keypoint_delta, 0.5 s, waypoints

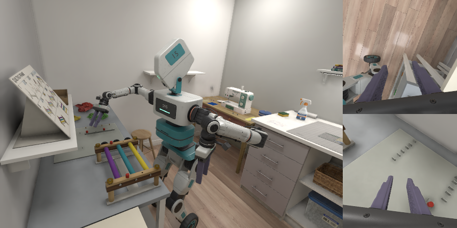R -557 582 1205, -26 77 -59, -91 2 42, 34. L 176 534 641, 0 100 0, -53 0 -85, 60. Base. Camera 709, 2 35 94, 100 -7 0

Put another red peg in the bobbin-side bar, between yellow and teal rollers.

R424558580484501504488499511 L500501500 B500500500
